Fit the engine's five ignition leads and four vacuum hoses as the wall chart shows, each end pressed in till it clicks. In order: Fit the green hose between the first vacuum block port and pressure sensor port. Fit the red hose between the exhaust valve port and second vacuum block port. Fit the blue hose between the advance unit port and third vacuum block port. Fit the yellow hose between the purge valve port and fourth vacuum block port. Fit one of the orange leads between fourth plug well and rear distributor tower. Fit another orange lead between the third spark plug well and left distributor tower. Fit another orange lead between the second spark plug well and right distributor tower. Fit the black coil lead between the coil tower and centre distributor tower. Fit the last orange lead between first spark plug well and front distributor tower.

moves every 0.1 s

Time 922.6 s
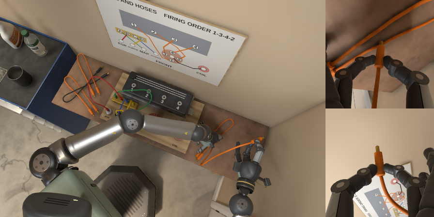C573 R586719280538517591473596493006t500488643i523578645m500512645r477578645e547720141 L568817297540591495588463530007t500513643i523412640m500488645r477401632e466725305

R500511511501499507500 L499473499i500506503r500507506
R500516516502499511500 L499457501t500465475i500504502m500550455r500507505
R499517518503498514500 L496448502499498499500t500469481i500503501m500546464r500507504
R501520519503498518500 L493443506496495500500t500473485i500506503m500541472r500507504
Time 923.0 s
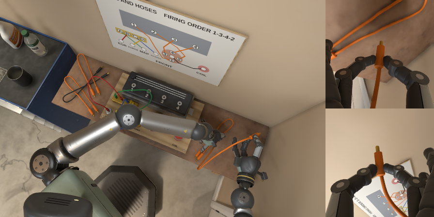C573 R586726287533520592458591495006t500488643i523578645m500512645r477578645e549721146 L568801297542591496587461531007t500513643i523418644m500488645r477410639e464715307

R503521521503498521500 L489443509494491500500t500478489i500507503m500534479r500507504e488469508
R507520523503498524500 L484445515491487500500t500481491i500505502m500531482r500507504e482471515
R508519523502499526500 L479450520489485500500t500480490m500532481r500507504
R507522524501499527500 L473458529488483501500t500478489m500534480r500506503
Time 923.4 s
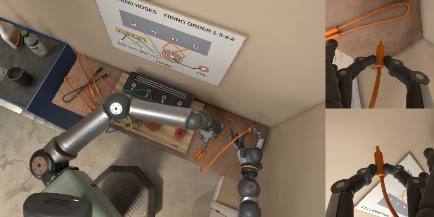C573 R589735296522526594429571497006t500488643i523578645m500512645r477578645e553723156 L562778303543590492579466551008t500514644i523424646m500488645r477418643e455702315

R505524524501499526500 L466468535488482501500t500474486i500499499m500539474r500503501
R501527524500500525500e506506529 L461477539487482501500t500470482m500543468
R496528523500500523500 L460484541487482502500t500474486m500539474r500502501
R494525521500500519500 L459489542487483502500t500470482m500543468
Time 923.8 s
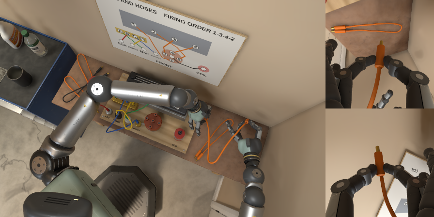C573 R590747307510531594408540497006t500488643i523578645m500512645r477578645e555726167 L547767319544589488563479575008t500513643i523424645m500488645r477421645e439699330

R495525518499500516500 L458492542487483502500t500474486i500501501m500538474r500504501
R497518516499500511500 L458495542489484502500t500480490i500503501m500532482r500503501
R499514513499501509500 L458498542490486502500t500482492i500501501m500528485e465504519
R499508507499501505500 L463505537491489502500r500499500
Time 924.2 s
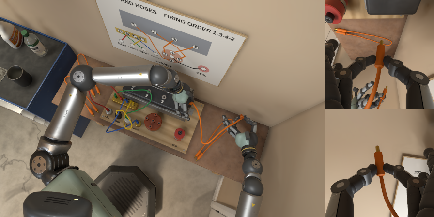C573 R590756314504534594402521497006t500488643i523578645m500512645r477578645e556730175 L529765338545588483543495590008t500514644i523425646m500488646r477425646e421702341

L468512532494492502500i500498499m500529484
R499499499500500500500 L480522520497496501500
L492527507
L499519500i500498499r500499499
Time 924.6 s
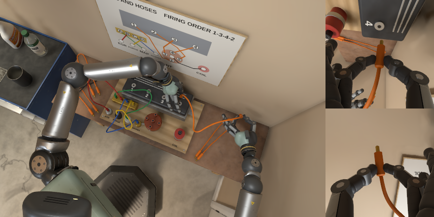C573 R589757315504534594402520497006t500488643i523578645m500512645r477578645e556730176 L520774347545587481536501593008t500514644i523424646m500488646r477424646e413708346

hold
hold
hold
L498499499
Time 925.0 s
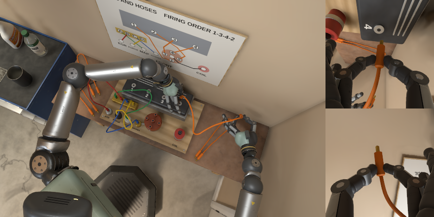C573 R589757315504534594402520497006t500488643i523578645m500512645r477578645e556730176 L521775347545587481536501593008t500514644i523423645m500488646r477423645e413708346

hold
hold
hold
L498506498497500498500
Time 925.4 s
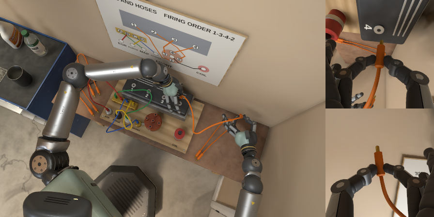C573 R590757315504534594402520497006t500488643i523578645m500512645r477578645e556730176 L521775347545587481536501593008t500514644i523423645m500488646r477423645e413708346

L498512496495500497500
L497516497
R499499500 L498514498499500499500
L499509498
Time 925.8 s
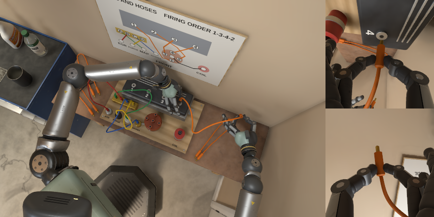C573 R589757315504534594402520497006t500488643i523578645m500512645r477578645e556730176 L520781346547585478536504593008t500514644i523423645m500488646r477423645e411713348

hold
hold
hold
hold
L498501500499500497500
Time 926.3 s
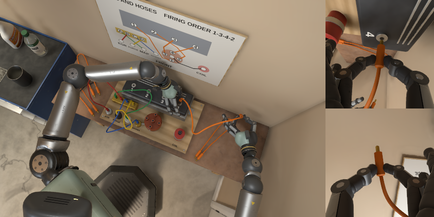C573 R590757315504534594402520497006t500488643i523578645m500512645r477578645e556730176 L520782346547585478536504593008t500514644i523423645m500488646r477423645e411714348

L497503500498500495500
L497504500
L498504500
L499505499
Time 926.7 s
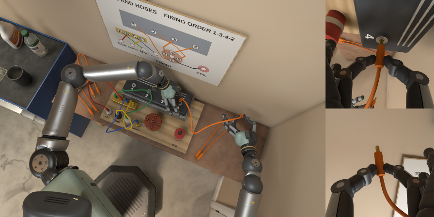C573 R589757315504534594402520497006t500488643i523578645m500512645r477578645e556730176 L520784346551583476537504593008t500514644i523423645m500488646r477423645e408716349

L499506499
L499504499
Lt500477488m500534479
Lt500473485m500539474
Lt500470482m500543468
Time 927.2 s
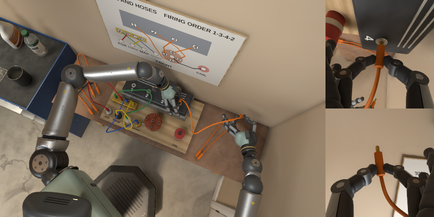C573 R589757315504534594402520497006t500488643i523578645m500512645r477578645e556730176 L520785346551582476537504593008t500513644i523423645m500488646r477423645e408717349

Lt500467478m500547461
Lt500465476m500550456
Rt500535477m500447447 L497503500t500463474m500552452
L496504501
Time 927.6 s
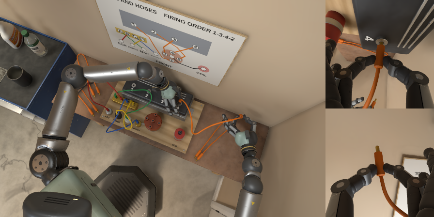C573 R590757315504534594402520497006t500488643i523578645m500512645r477578645e556730176 L520785346551582476537504593007t500512643i523423645m500488645r477423645e408717349

L496510501
L497515500
L496517500
L496520500
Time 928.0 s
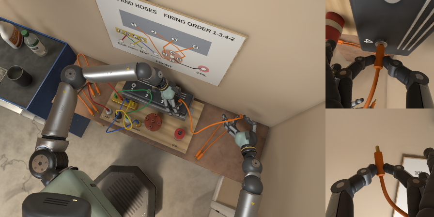C573 R589756314504534594402520497006t500488643i523578645m500512645r477578645e556730176 L520786346553582476537503593007t500512643i523423645m500487645r477423645e407719350

hold
L495519501
hold
L496515500
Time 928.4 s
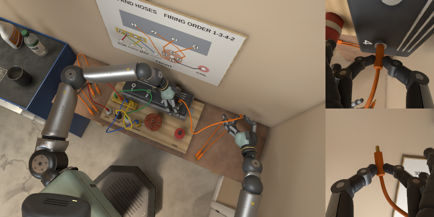C573 R590757314504534594402520497006t500488643i523578645m500512645r477578645e556730177 L520787346553581476537504593007t500512642i523423645m500487645r477423645e407719350

L495508500
L496503499
hold
L496503499
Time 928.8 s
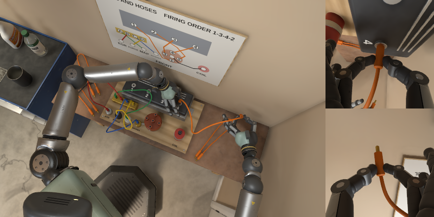C573 R590757315504534594402520497006t500488643i523578645m500512645r477578645e556730177 L520787346552582476537504593007t500512643i523423645m500487645r477423645e408719349

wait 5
Lt500473484m500542471
Lt500491496m500515494
Lt500501500m500501500
Lm500499500
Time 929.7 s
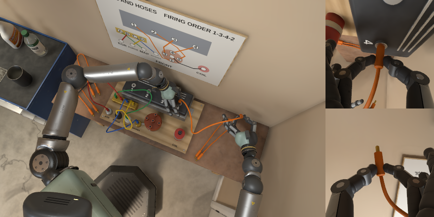C573 R590757315504534594402520497006t500488643i523578645m500512645r477578645e556730176 L520787346552582476537504593010t500514643i523423645m500487646r477423645e408719349

hold
Lt500500499
Lt500503500i500498499m500497500r500498499
Lt500507501i500490495m500494500r500489495
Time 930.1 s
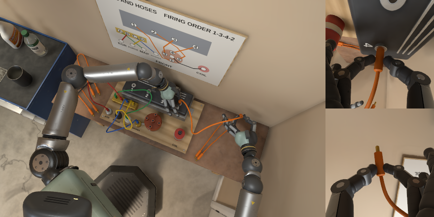C573 R589757315504534594402520497006t500488643i523578645m500512645r477578645e556730176 L519788346551583476536504593012t500515643i523422645m500485646r477423645e408719350

Lt500509501i500486492m500493500r500483491
Lt500506502i500486492m500496501r500486492
L496498501t500503501i500487492r500487491
L485495506i500490493r500490492
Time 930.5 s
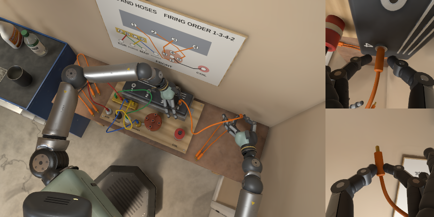C573 R590757315504534594402520497006t500488643i523578645m500512645r477578645e556730176 L519788346551583476536504593026t500522644i523407636m500479647r477406636e407719350

L474490511i500491493r500492493
L465482516r500495496e472491503
L461474517e467487502
L460468517499500499500i500498498r500498499e467487500
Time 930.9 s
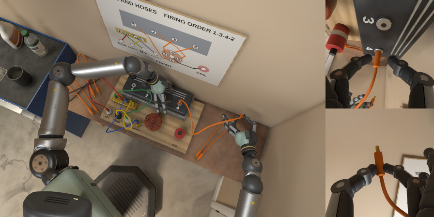C573 R589757315504534594402520497006t500488643i523578645m500512645r477578645e556730176 L506781352551582476536504593026t500522645i523399630m500479647r477398629e394715351

L460464515499500498500
L466458507497499493500
R496499500500499500500 L475454497496499489500
R483500501498497500500 L485455487496499487500
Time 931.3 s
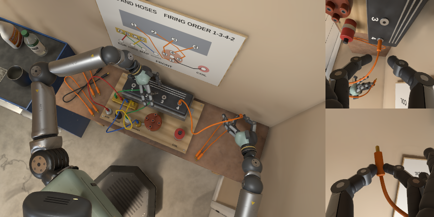C573 R589757315504534594402520496006t500488643i523578645m500512645r477578645e556730176 L491764356560576474536504593026t500522645i523398629m500479647r477398630e376713350

R470501503496495500500 L494457481496499487500
R459502505495493500500 L499464481496499490500
R451503507493491501500m500447446 L501472484497500493500
R448504507492489501500 L501485491
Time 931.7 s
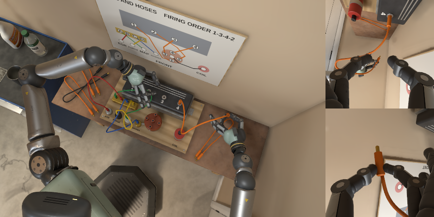C573 R572758317494541591403519485006t500488643i523578645m500512645r477578645e556728178 L490748349570565472535503594026t500522645i523398629m500479647r477399630e367715348

R446503508491488501500e499485519
R445503508490487501500e498484524
R444503508490485501500 L499500499
R445503507490485501500
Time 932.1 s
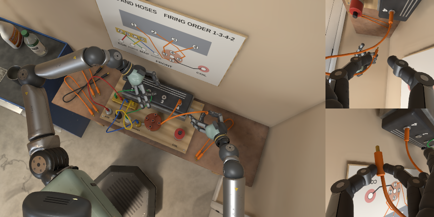C573 R549760321477553581408514465006t500488643i523578645m500512645r477578645e555723187 L490747348571564471535503594026t500522645i523398629m500479647r477399630e366715348

R445503507490484501500
R445504507490484501500
R445505508491485502500
R446505508491486502500
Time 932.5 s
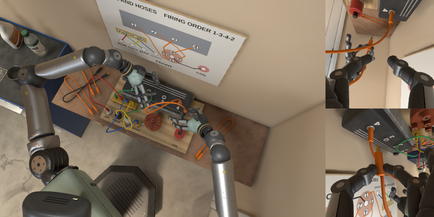C573 R524763325459563565418505443006t500488643i523578645m500512645r477578645e552718201 L490747348571564471535503594026t500522645i523398629m500479647r477399630e366715348

R445506508492486502500
R446507508493487502500e485493537
R447510507494489502500
R454514505495492501500
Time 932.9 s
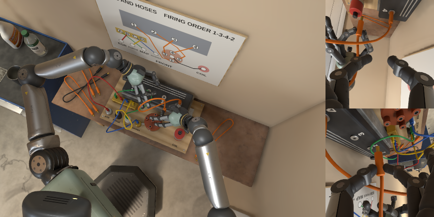C573 R501766329446568549430496428006t500488643i523578645m500512645r477578645e546715216 L490747348571564471535503594026t500522645i523398629m500479647r477399630e366715348

R462519503497494501500
R480524501
R493525499
R500515498 Lr500498498
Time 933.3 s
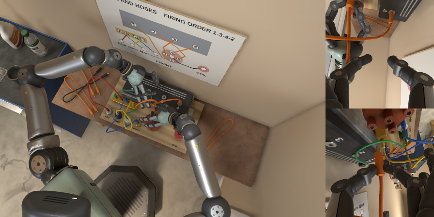C573 R490776330443569544434493425006t500488643i523578645m500512645r477578645e544720222 L490747348571564471535503594026t500522645i523398629m500479647r477399631e367715348

hold
Lr500497497
Lr500496496
Lr500495495
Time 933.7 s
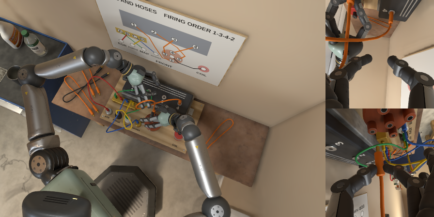C573 R490778330443569544434493425006t500488643i523578645m500512645r477578645e544721222 L490747348571564471535503594026t500522645i523398629m500479647r477400631e366715348

Lr500494494
R501499498 L501498497r500494493
R501499497 L502498497r500493493
L501498497r500495494
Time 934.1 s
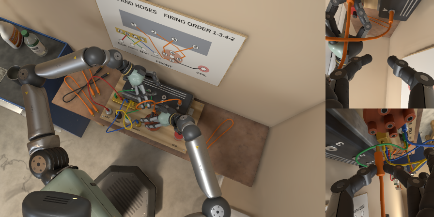C573 R491778330443569544434493425006t500488643i523578645m500512645r477578645e544721222 L491747348571564471535503594026t500522645i523398629m500479647r477397629e367715348

Lr500495494
Lr500496494
Lr500496494
R500502499 Lr500496493
R501507500500500498500 Lr500495492
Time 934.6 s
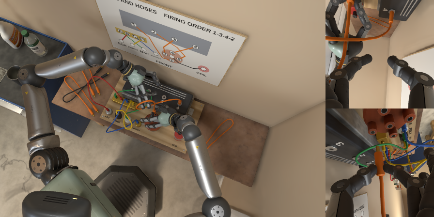C573 R491778330443569544434493425006t500488643i523578645m500512645r477578645e544721222 L491747348571564471535503594026t500522645i523398629m500479647r477398629e367715348

R502511501499500497500 Lr500494491
R501513500 Lr500493490
R501513499 Lr500492489
R501508498500500500500 Lr500491488
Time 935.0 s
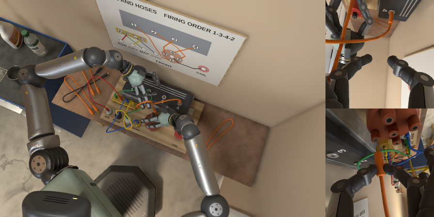C573 R491783331445571543434495425006t500488643i523578645m500512645r477578645e543722224 L491747348571565472535503594026t500522645i523398629m500479647r477397629e367715348

Lr500490487
R500502498 Lr500490486
Lr500490486
Rt500534478m500447445 Lr500491487
Lr500491487
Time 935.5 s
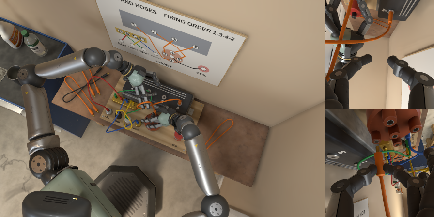C573 R491783331444571544434495425006t500488643i523578645m500512645r477578645e543723224 L491747348571565472535502594026t500522645i523397629m500479647r477394626e367715348

R500504498 Lr500492488
R500506499 Lr500492488
R500507499 Lr500492488
R500509498 Lr500492488
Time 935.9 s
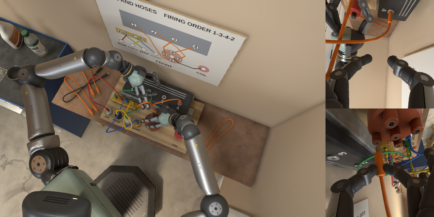C573 R491784331444571544434495425006t500488643i523578645m500512645r477578645e543723224 L491747348571565473535501594026t500522645i523397629m500479647r477393625e367715348

R500510497 Lr500492488
R500510497 Lr500492488
R500509498 Lr500492488
Lr500492488
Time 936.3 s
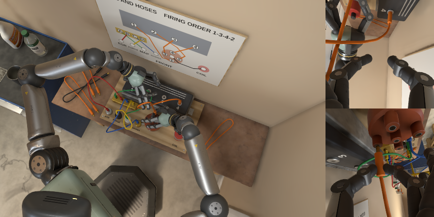C573 R491786331444570544434495425006t500488643i523578645m500512645r477578645e543724224 L491748348571565473535500594026t500522645i523397629m500479647r477394626e366715348

Lr500492488
Lr500492487
Li500501501r500491487
R500510497 Lr500491487
R500512497 Lr500491487
R500513497t500537473m500448452 Lr500491487
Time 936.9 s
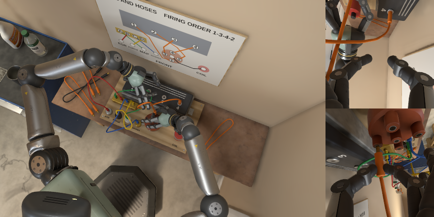C573 R491786331444570544434495425006t500488643i523578645m500512645r477578645e543725224 L491747348572565473535500594026t500522645i523397629m500479647r477395626e366715348

R500513497498500499500 Lr500491487
Lr500491487
Lr500491487
R499511497 Lr500491487
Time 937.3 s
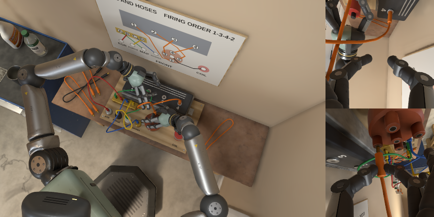C573 R491786331444570544435495424006t500489642i523578645m500513645r477578645e543725224 L491747348572564473535500594026t500522645i523398629m500479647r477395626e367715348

R500505498 Lr500491487
R500498498 Lr500491487
R499495498 Lr500491487
R499495498 Lr500492488
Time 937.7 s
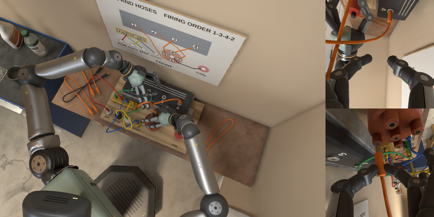C573 R491784331444571543434494425006t500489642i523578645m500513645r477578645e543723224 L491747348571564472535501594026t500522645i523398629m500479647r477393624e366715348

R499497498 Lr500493489
Lr500493489
R500501498 Lr500494490
Lr500494490
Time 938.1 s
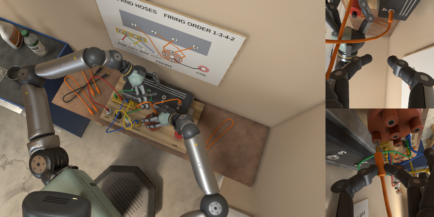C573 R491784331445571543434495425006t500489642i523578645m500513646r477578645e543723224 L491747348571564472535502594026t500522645i523398629m500479647r477392623e367715348

Lr500494490
R500502498499500502500 Lr500494490
R500504499497500503500 Li500499500r500494490
R500506499 Lr500494491
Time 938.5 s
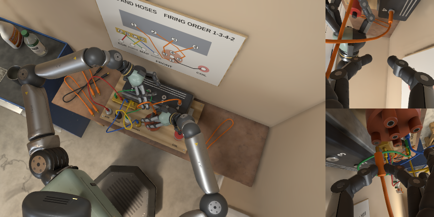C573 R491784331443571541435491425006t500489642i523578645m500513646r477578645e542724225 L491747348571564472535502594026t500522645i523397629m500479647r477392623e367715348

R500508498499500501500 Lr500495491
R501509498 Lr500494490
R501510498 Li500499499r500494490
Lr500492488
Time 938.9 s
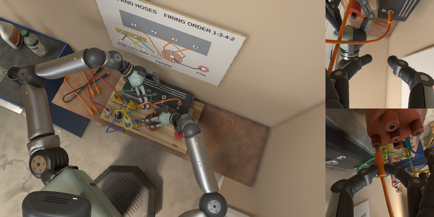C573 R491786332442570542435491425006t500489642i523578645m500513645r477578645e542725225 L491748348571565473535501594026t500522645i523398630m500479647r477394626e367715348

R500507497t500535475m500447451 Li500498498r500492488
Lr500492488
Li500498497r500492488
Lr500492488
R500502498 Li500497497r500492488
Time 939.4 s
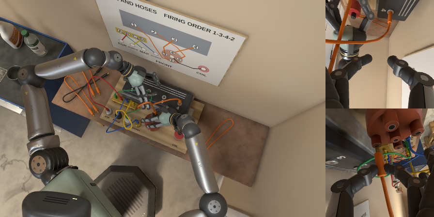C573 R491786331442570542435491425006t500489642i523578645m500513645r477578645e542725225 L491748348571565473535501594026t500522645i523399630m500479647r477394626e366715348

R500497498 Li500496495r500492487
R500495498 Li500495494r500492488
R500496498 Li500496495r500492488
R500498498 Li500496494r500493489
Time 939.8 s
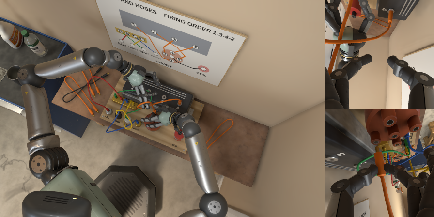C573 R491784331442570541435490425006t500489642i523578645m500513646r477578645e542724225 L491747348571564472535502594026t500522645i523398630m500479647r477392624e367715348

Li500495494r500494490
Li500495493r500494490
Li500494492r500494490
Li500494491r500494490
R502501497 Li500493491r500495491
R504502496499500500500 Li500494492r500495491
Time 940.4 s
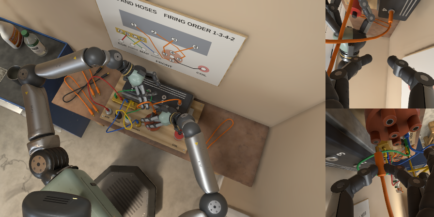C573 R491784331442570541435490425006t500489642i523578645m500513646r477578645e542724225 L491747348571564472535502594026t500522645i523395627m500479647r477391623e367715348

Li500499499r500495491
Li500501501r500495491
Lr500495491
Li500501501r500495491
Lr500495491
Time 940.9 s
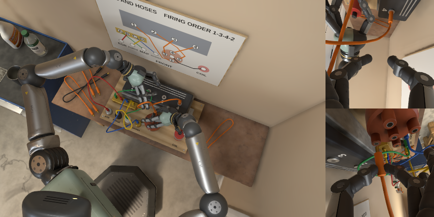C573 R492784331442571541435490425006t500489642i523578645m500513646r477578645e542723225 L491747348571564472535502594026t500522645i523397629m500479647r477392623e367715348

Lr500495492
R501503497502500502500e502502497 Lr500495492
R501504497503500503500e504506495 Li500500499r500495491
R501506497 Lr500495491
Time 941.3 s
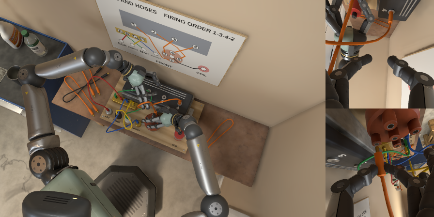C573 R492785331440568542435490424006t500489642i523578645m500513646r477578645e543724224 L491747348571565472535502594026t500522645i523398630m500479647r477393624e367715348

R500507498 Lr500494490
R500509498 Li500497497r500494490
R499510498 Li500496495r500493489
Li500495494r500492488
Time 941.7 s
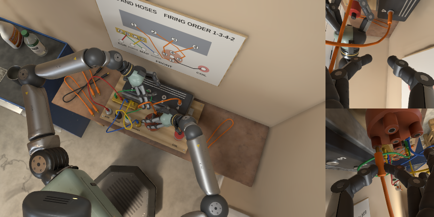C573 R492786331440568543435490424006t500489642i523578645m500513645r477578645e544726224 L491748348571565473535501594026t500522645i523399631m500479647r477395627e367715348

Li500495494r500491487
Li500495494r500491487
Li500495494r500491487
R501506497 Li500495493r500491487
R501509497 Li500494492r500491487
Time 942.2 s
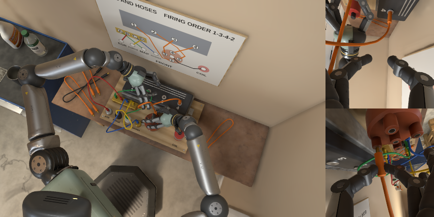C573 R492786331440568543435490424006t500489642i523578645m500513645r477578645e544726224 L491748348571565473535500594026t500522645i523397628m500479647r477395627e366715348

R500511497 Li500494492r500491487
Li500494491r500491487
Li500494492r500491487
Li500494492r500491487
Li500495492r500491487
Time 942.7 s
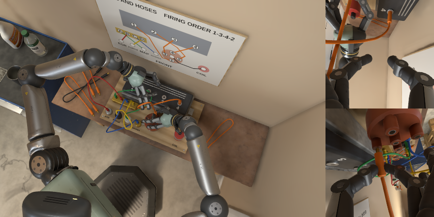C573 R492787331440567543435491424006t500489642i523578645m500513645r477578645e544726223 L491748348572565473535500594026t500522645i523393625m500479647r477395627e366715348

Li500495492r500491487
R500508498 Li500496493r500491487
R499506499 Li500496493r500491487
Li500496494r500491487
R500511499 Li500496494r500491487
